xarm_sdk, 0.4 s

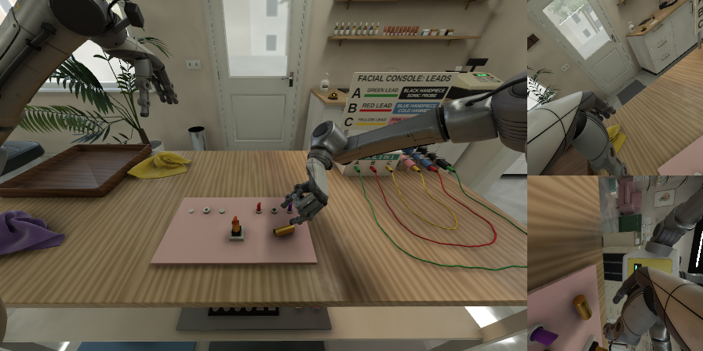R 468 -49 99, -24 72 -65, -95 -32 0, 23, tips 14 23 134, 16 78 135, 7 47 80, -11 43 72. L 608 294 330, 0 0 -100, -100 0 0, 104, tips 9 10 133, 25 -112 135, 7 -113 135, -11 -113 131. Camera 144 5 450, 81 4 -59, 5 -100 0
right.set_servo_cartesian([468.0, -48.9, 98.6, -179.7, 49.7, -71.2])
right.set_gripper_position(190)
right.move_thumb(14.1, 23.1, 133.9)
right.move_index(16.4, 78.4, 135.4)
right.move_middle(6.7, 46.7, 80.5)
right.move_ring(-10.8, 43.4, 71.7)
left.set_servo_cartesian([607.8, 294.2, 330.0, 179.9, 0.0, -90.0])
left.set_gripper_position(850)
left.move_thumb(8.8, 9.9, 133.1)
left.move_index(24.9, -112.5, 134.8)
left.move_middle(6.5, -112.6, 135.3)
left.move_ring(-11.4, -113.2, 131.3)

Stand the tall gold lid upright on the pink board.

right.set_servo_cartesian([467.6, -49.1, 48.4, -180.2, 50.0, -68.5])
right.set_gripper_position(189)
right.move_thumb(13.8, 23.3, 133.9)
right.move_index(16.3, 77.6, 135.2)
right.move_middle(6.4, 46.8, 81.0)
right.move_ring(-10.8, 43.4, 71.8)
left.set_servo_cartesian([607.2, 294.0, 330.4, 180.0, 0.0, -90.0])
